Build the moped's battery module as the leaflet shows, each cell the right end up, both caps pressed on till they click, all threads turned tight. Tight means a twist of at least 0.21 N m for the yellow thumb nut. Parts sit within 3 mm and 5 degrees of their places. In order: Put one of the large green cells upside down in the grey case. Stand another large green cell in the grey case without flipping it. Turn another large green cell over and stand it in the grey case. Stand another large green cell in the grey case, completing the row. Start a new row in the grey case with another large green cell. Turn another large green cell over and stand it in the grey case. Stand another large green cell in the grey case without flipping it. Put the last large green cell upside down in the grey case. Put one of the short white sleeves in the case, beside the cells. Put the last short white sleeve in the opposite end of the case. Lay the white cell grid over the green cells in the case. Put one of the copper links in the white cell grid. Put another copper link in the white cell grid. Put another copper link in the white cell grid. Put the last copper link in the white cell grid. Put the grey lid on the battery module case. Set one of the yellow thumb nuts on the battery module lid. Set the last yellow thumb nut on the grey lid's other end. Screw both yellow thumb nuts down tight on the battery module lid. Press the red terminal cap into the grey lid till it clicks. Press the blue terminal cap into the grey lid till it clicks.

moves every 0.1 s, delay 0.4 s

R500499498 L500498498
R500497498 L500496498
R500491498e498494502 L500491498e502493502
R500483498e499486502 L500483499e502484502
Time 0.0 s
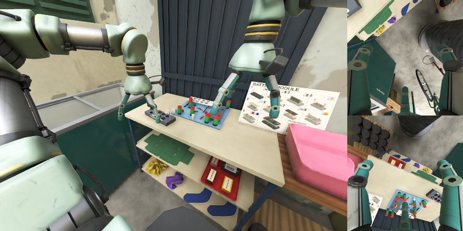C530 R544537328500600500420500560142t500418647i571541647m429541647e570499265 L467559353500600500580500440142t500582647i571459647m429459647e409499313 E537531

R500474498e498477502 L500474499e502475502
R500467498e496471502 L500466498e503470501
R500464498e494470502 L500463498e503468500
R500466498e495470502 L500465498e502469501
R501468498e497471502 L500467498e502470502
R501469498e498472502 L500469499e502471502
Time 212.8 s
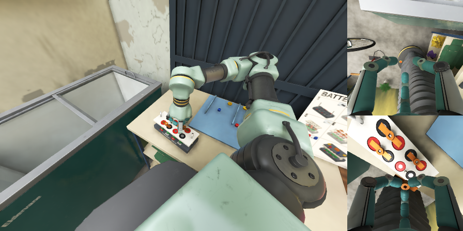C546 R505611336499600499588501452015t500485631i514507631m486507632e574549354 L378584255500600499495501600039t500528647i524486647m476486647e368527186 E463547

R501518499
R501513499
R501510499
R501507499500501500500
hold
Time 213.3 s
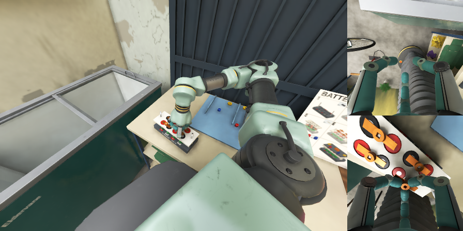C546 R505622336494600495583503445015t500485631i514507631m486507632e577555352 L378584255500600499495501600039t500528647i524486647m476486647e368526186 E463547

hold
hold
hold
Ri498500499m502500499
Rt500499500i499500500m501500500
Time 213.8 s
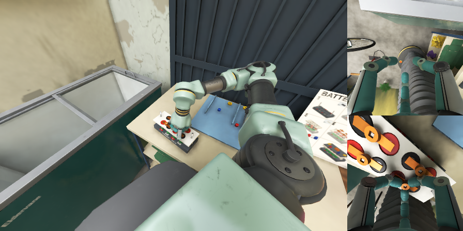C546 R505625336494600496583503444015t500485631i514507631m486507632e577556352 L378584255500600499495501600039t500528647i524486647m476486647e368526186 E463547

Rt500498500i501501500m499501500
Rt500497500i503501500m497502500
Rt500497500i503502500
hold
Ri502501500
hold
R500494499
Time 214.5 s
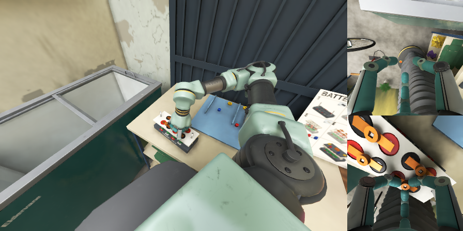C546 R505626336494600496583503444019t500482631i515508631m484509632e577556352 L378584255500600499495501600039t500528647i524486647m476486647e368526186 E463547

R500485499
R500470499
R501455499m499500500
R501449499t500499501i500500501m499501500
R501452499i500501501
R501464499t500499501
Rt500499501i500501501
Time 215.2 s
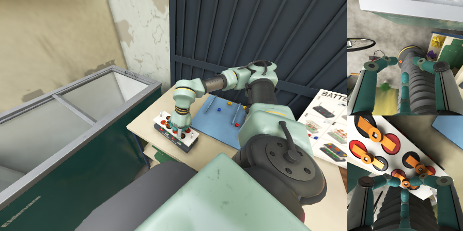C546 R505623336494600496583503444023t500481631i517509631m483509632e577555352 L378584255500600499495501600039t500528647i524486647m476486647e368526186 E463547

R500490499
hold
hold
hold
Rt500499500i501500500m500501501
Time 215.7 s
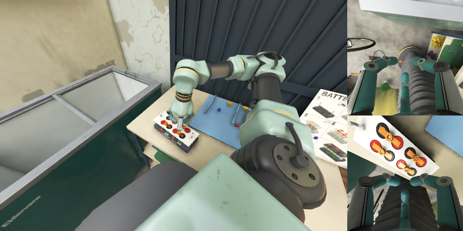C546 R505606336493600496583503444025t500480632i518510632m482510632e578548352 L378584255500600499495501600039t500528647i524486647m476486647e368526186 E463547

Rt500492506i507503506m494504506
Rt500478513i523513514m478513515
Rt500456515i537522515m462521515
Rt500454508i543525507m456525507
Rt500467501i529517500m470517500
Rt500480497i518510497m483510497
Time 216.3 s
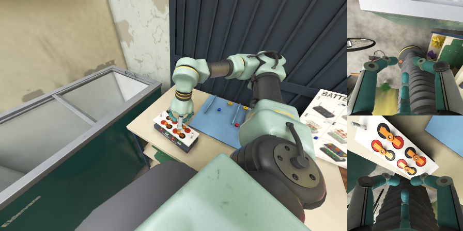C546 R505606336494600496583503444029t500477634i520511634m481511634e578548352 L378584255500600499495501600039t500528647i524486647m476486647e368526186 E463547

hold
hold
hold
R508494501t500502500i498499500m501499500
R518490503t500515500i491495500m509495500
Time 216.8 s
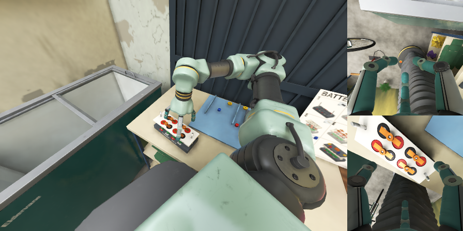C546 R505606336494600496583503444139t500423648i567539647m432539648e578548352 L378584255500600499495501600039t500528647i524486647m476486647e368526186 E463547

R537493506501499500500t500513500i490494500m510494500
R554500509t500510500i490495500m509495500
R567507512501499499500t500506500i490495500m509495500
R572509513i490494500m509495500
R574510514501499498500t500505500i491494500m509495500
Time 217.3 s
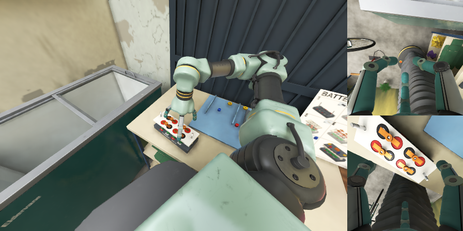C546 R507605337494600496583503444139t500423647i568539647m433539647e580548351 L378584255500600499495501600039t500528647i524486647m476486647e368526186 E463547

R574511514t500505500i491494500m509495500
R574512514501499498500t500507500i490494500m509495500
R574511513501499498500t500508500i490494500m509495500
R574511513t500508500i490494500m510494500e534514444
R574511513502499498500t500508500i490494500m510494500
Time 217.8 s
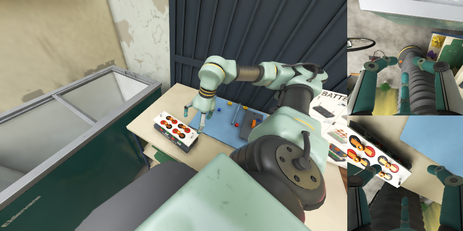C546 R530606342494600496584503445106t500436647i552530647m448530647e603552335 L378583255500600499495501600039t500528647i524486647m476486647e368526186 E463547

R574511513t500508500i489494500m511494500
R574511513501499498500t500509500i489494500m511494500
R574511513501499498500t500512500i495497500m506497500e514500462
R574511514501499498500t500512500i495497500m505497500e512499466
R574511514502499498500t500512500m504498500e509500471
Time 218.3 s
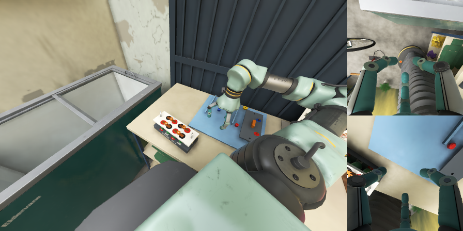C546 R559611348496600497584502446077t500448647i537521647m462522647e620559312 L378584255500600499495501600039t500528647i524486647m476486647e368526186 E463547

R574511513t500503499i493496498m507496498e507498476
R574510513502499498500t500510497i485491494m516491494e505496482
R571510512t500503499i498499499m503498499e503496489
R559512510501500498500t500509498i494497498m506496498e501500496
R544513507501500498500t500499502i508505503m492505503
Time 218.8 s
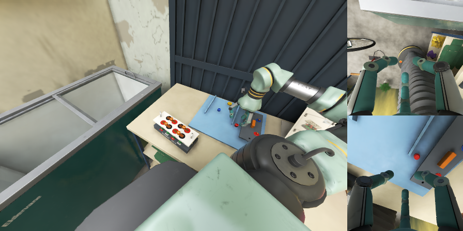C546 R587616354497600498585501447049t500465647i527515647m472516647e627559295 L377584256500600499495501600039t500528647i524486647m476486647e368527186 E463547

R526510504m493504502
hold
hold
hold
hold
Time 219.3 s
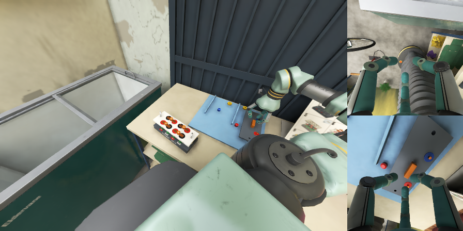C546 R613621359499600500585501448031t500474645i519511644m481511645e628559291 L377584256500600499495501600039t500528647i524486647m476486647e367526186 E463547

hold
hold
R499498499
R498498498
hold
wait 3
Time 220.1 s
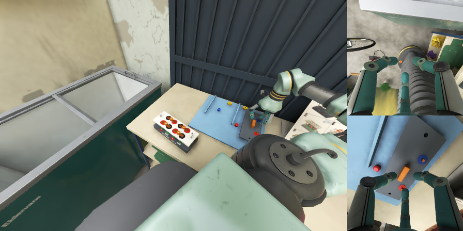C546 R616623360500600500585500448043t500470647i525515646m475515646e628559290 L377584256500600499495501600039t500528647i524486647m476486647e368526186 E463547

R501509499
R501519499500499500500
R501527499
R500527499
R500519499
R500510499
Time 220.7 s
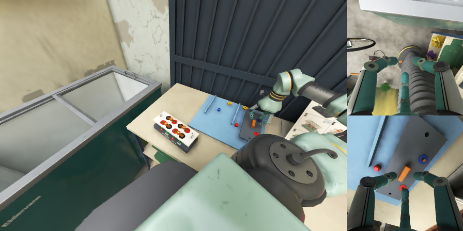C546 R616624359500600500585500448043t500470647i525515646m475515646e628559290 L377584256500600499495501600039t500528647i524486647m476486647e368526186 E463547

hold
hold
R500499498
hold
hold
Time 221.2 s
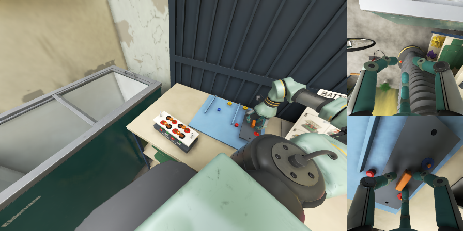C546 R616633360500600500586500448043t500470647i525515646m475515646e628562291 L377584256500600499495501600039t500528647i524486647m476486647e367526186 E463547

Rt500511499i493496500m507496500
Rt500512499
Rt500510500m506496500
hold
Rt500504500
Rt500505499i498499500m501499500
Rt500506499i497498500m502499500
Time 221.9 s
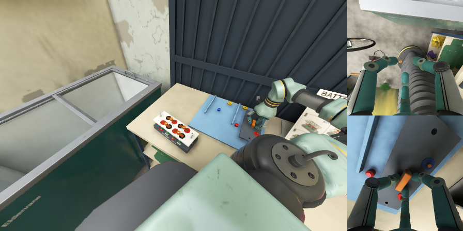C546 R616633359500600500586500448031t500479646i521512647m479512647e628562291 L377584256500600499495501600039t500528647i524486647m476486647e368526186 E463547

Rt500506498i496497500m503498500
Rt500506497i496495499m503496499
Rt500505496i496494498m504495499
Rt500505496i497494497m503494498
Rt500505495i498494496m503494497
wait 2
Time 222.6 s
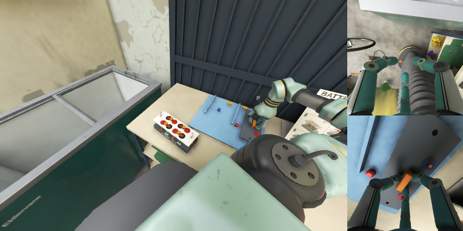C546 R616633359500600500586500448023t500483647i518511648m482511647e628562291 L377584256500600499495501600039t500528647i524486647m476486647e368526186 E463547

R499486499e500500500
R499473499
R498453499500501500500
R495440498500502500500
R481438496500508500500e501479500
R464445493500514500500e500487504
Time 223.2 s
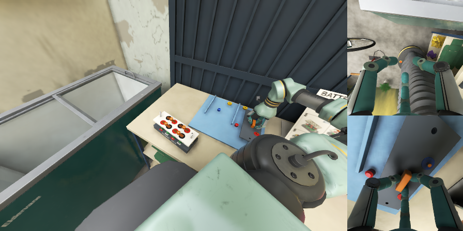C546 R616633359500600500586500448023t500481645i518509645m483509646e628562291 L377584256500600499495501600039t500528647i524486647m476486647e367526186 E463547

R449461490500520500500e498496508
R439474489500524500500e496504514
R435483488500526500500
R433487487500526500500
R433489487500526501500
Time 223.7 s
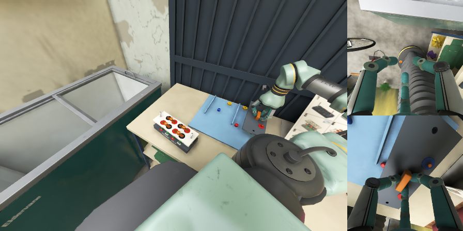C546 R611613359500600500582500443023t500481645i518509645m483509646e628555290 L377584256500600499495501600039t500528647i524486647m476486647e367527186 E463547

R433489487500527501500e488508534
R433489487500527501500e485507539
R433488487500527500500e481505545
R433488487500527500500
R433488487499527500500
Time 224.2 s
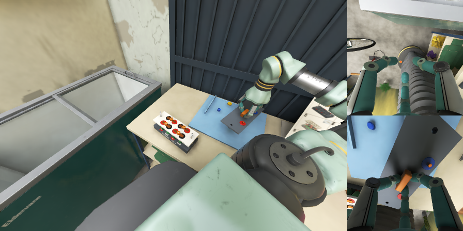C546 R587606355500600500559500419023t500481645i518509645m483509646e626557297 L377584256500600499495501600039t500528647i524486647m476486647e368527186 E463547

R433488487499527501500
R433488487500527501500
R434489486500527501500
R434489485500527501500
R434489483500528501500
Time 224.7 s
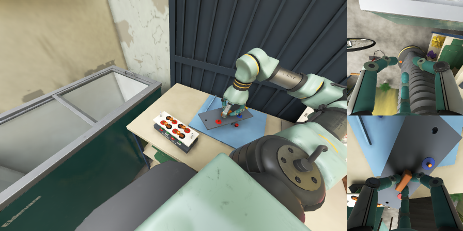C546 R561602350501600500527500404023t500481645i518509645m483509646e619558314 L377584256500600499495501600039t500528647i524486647m476486647e368527186 E463547

R434488481500528501500
R435488477500528501500e438478547
R436489474500527501500e434478543
R438489470500527500500e429481540
R439490467500527500500
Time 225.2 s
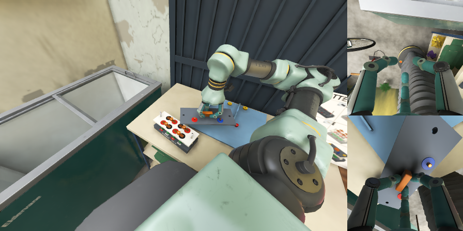C546 R537599346500600500495500400023t500481645i518509645m483509646e603551334 L378584255500600499495501600039t500528647i524486647m476486647e368527186 E463547

R440495464499527501500
R444502465499525501500
R458513472499519501500
R474521482500512501500
R488519491500506501500
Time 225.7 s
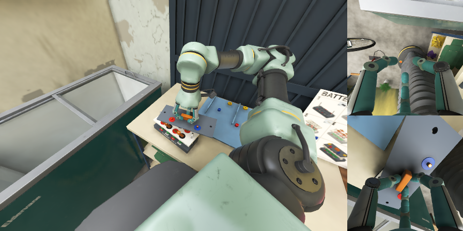C546 R510595335501600501456501410023t500481645i518509645m483509646e577543351 L378584255500600499495501600039t500528647i524486647m476486647e368526186 E463547

hold
hold
hold
hold
hold
